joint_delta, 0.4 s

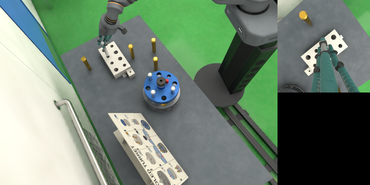R joints 23 -15 71 45 -14 43 -37, 842 -158 178, 45 -9 -89, 28 -93 24, 23. Torso joints 872. Base. Camera 729 670 1122, -1 -43 -90, -96 25 -11

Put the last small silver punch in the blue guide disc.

R566356323763438411678492 B500500500
